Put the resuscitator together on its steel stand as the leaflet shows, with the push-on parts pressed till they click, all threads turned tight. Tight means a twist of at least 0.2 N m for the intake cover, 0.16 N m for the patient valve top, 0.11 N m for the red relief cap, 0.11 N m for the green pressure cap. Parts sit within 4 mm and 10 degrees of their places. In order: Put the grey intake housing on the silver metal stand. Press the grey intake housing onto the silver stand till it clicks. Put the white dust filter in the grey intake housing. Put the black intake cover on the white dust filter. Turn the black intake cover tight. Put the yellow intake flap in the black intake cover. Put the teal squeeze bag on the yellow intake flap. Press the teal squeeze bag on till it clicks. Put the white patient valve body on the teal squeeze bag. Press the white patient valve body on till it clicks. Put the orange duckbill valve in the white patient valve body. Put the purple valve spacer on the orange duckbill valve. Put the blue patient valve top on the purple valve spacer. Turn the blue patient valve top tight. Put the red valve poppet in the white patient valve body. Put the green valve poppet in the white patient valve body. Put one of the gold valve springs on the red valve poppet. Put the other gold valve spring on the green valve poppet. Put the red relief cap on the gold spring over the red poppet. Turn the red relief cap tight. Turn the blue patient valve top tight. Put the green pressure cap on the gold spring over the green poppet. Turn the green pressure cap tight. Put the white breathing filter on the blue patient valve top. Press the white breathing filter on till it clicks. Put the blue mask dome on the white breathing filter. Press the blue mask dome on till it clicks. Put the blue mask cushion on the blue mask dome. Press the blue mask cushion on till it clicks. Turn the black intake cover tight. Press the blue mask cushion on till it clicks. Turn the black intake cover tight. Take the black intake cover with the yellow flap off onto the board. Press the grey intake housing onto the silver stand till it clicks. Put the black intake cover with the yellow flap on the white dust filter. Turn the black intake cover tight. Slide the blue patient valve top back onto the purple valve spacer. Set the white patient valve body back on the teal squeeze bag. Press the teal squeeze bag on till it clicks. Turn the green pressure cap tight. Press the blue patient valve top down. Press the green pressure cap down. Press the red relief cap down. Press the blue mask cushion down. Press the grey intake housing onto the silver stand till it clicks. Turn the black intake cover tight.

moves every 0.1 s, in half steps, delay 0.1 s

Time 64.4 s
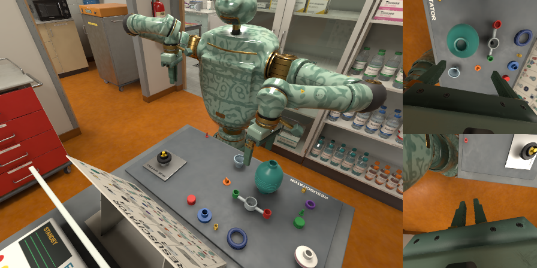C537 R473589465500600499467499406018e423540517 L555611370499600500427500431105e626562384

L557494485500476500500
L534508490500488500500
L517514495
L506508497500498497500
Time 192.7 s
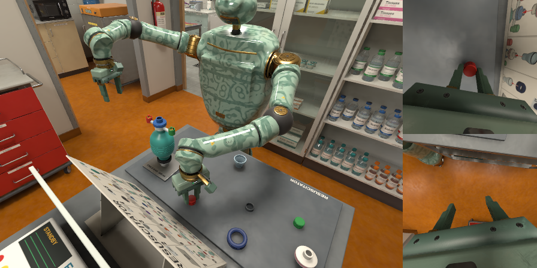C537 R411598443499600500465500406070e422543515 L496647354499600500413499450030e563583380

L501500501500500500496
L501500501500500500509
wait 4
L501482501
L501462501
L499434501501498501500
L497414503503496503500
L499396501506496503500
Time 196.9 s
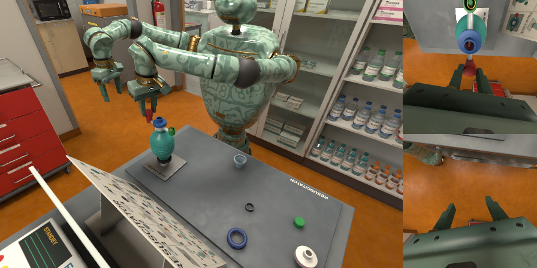C537 R411598443499600500465500406070e422543515 L457592406487598515422499438030e536551397

L501506501
L500504503
hold
hold
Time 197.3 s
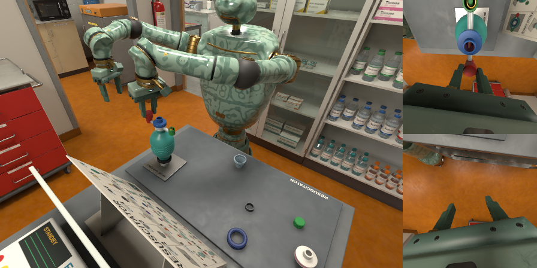C537 R411598443499600500465500406070e422543515 L457593406487598515422499438030e536552397

L500498503
hold
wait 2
L501500501500500500510
L501500501500500500508
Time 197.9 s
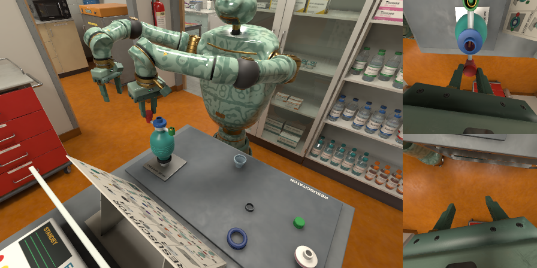C537 R411598443499600500465500406070e422543515 L457593406487598515422499438031e536552397

hold
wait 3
L501498501496500496500
L500500503488498490500
L498502504481500485500
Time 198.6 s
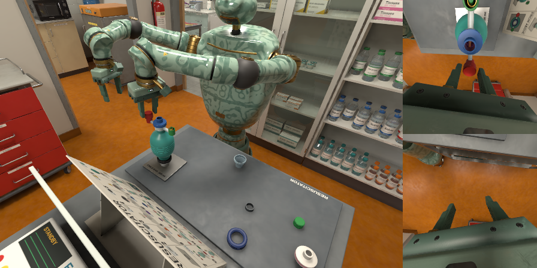C537 R411598443499600500465500406070e422543515 L457593406489599513422500437038e534551399

L500502503479500484500
L500500500483500488500
hold
hold
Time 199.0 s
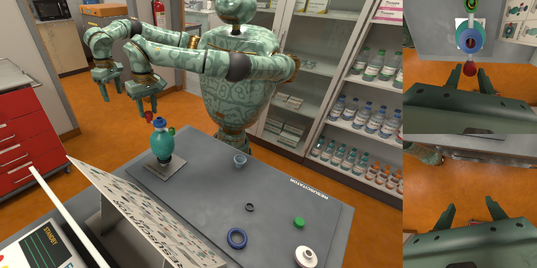C537 R411598443499600500465500406070e422543515 L456594406498600501422499437038e529549405

L501498501499500499500
hold
L501498501500500500500
hold
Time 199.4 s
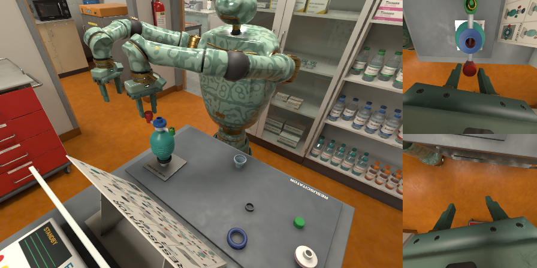C537 R411598443499600500465500406070e422543515 L456594407499600500422499437038e529549406

hold
hold
hold
hold
L501500501500456500500
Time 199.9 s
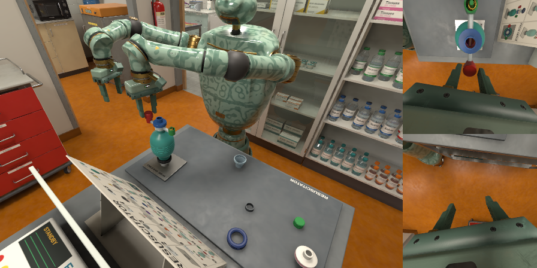C537 R411598443499600500465500406070e422543515 L456594406499600500422499437038e529549405

L501500501501412499500
L500500503501392499500
L500500503500390500500
L501500501501390501500e503494497
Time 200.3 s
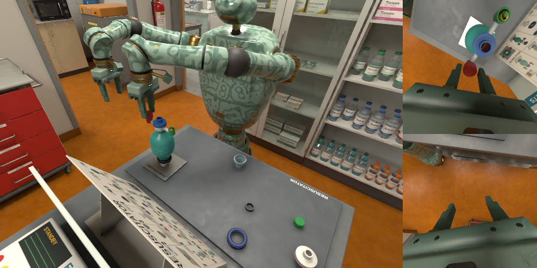C537 R411598443499600500465500406070e422543515 L456594407499600500481500402038e529545407

L503500500501390501500
L501500499500388500500e501504499
L500498500500390500500e499508499
L500500503503392500500
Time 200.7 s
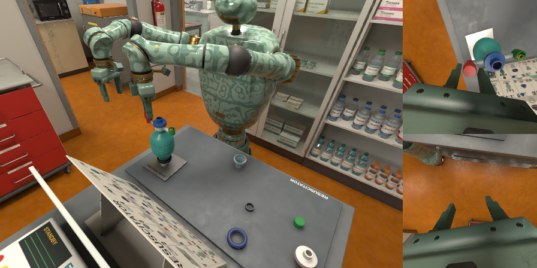C537 R411598443499600500465500406070e422543515 L456595406499600500557500418038e529546406

L501500501503398500500e501502499
L501500501500434500500
L503500500500474500500
hold
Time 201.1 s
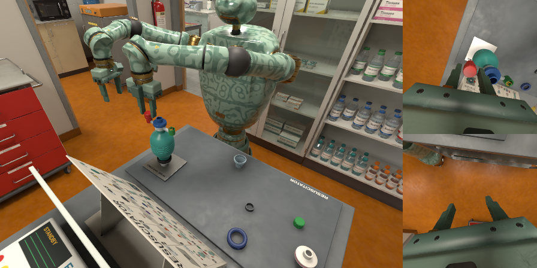C537 R411598443499600500465500406070e422543515 L456595407499600500589501454038e529546406

hold
hold
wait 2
L500498500499500499497
L500496500499500499496
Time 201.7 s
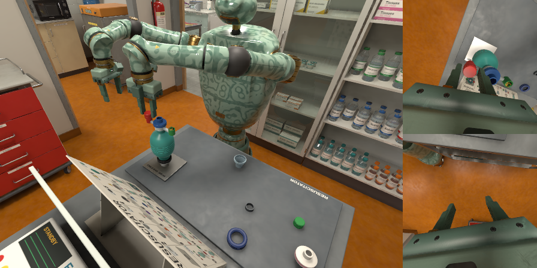C537 R411598443499600500465500406070e422543515 L456595406499600500589501454034e529546406

L500496503499500499500
L501498501499500499497
hold
L501500499500500500497
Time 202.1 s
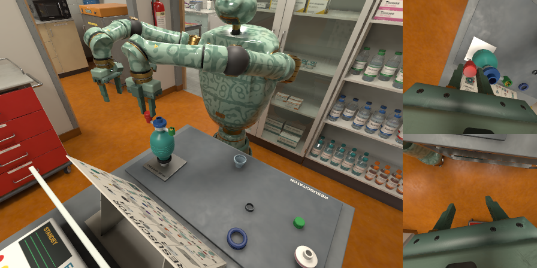C537 R411598443499600500465500406070e422543515 L456594407500600499589500454031e529546407

hold
hold
hold
L500500500500526500500
L500500500500556500496
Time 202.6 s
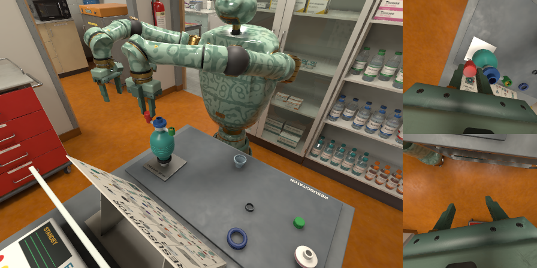C537 R411598443499600500465500406070e422543515 L456594406500600500588500453029e529546407

L501500501500584500509
L501500501500598500500
L501500501500604500500
L500500500500604500500
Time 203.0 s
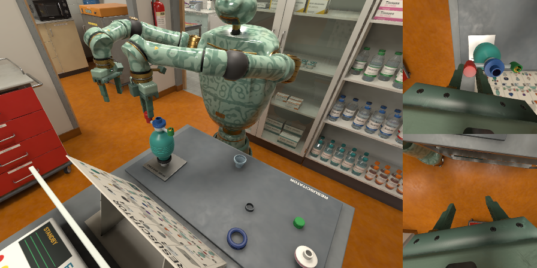C537 R411598443499600500465500406070e422543515 L456594407500600500545500411029e528550406

L500500500500606500500
L501500501500606500500
L501500501499606499500
L501500501499604499500
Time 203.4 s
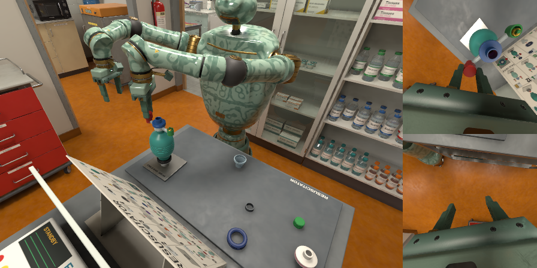C537 R411598443499600500465500406070e422543515 L456594407499600500471500404029e527555406

L501500501500606500500
L501500501500606500500
L500500500500606500500
L500500500500606500500
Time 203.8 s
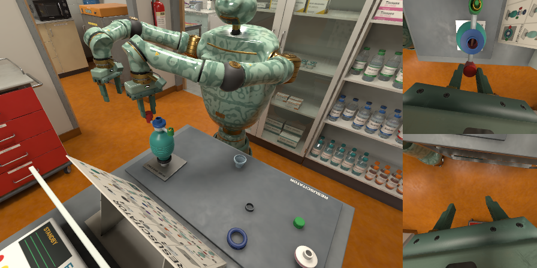C537 R411598443499600500465500406070e422543515 L456594407500600500412500452029e526559406

L501500501499606499500
L501500501499604499500e496506504
L501500501500604500500
L500500500500606500500e500502500
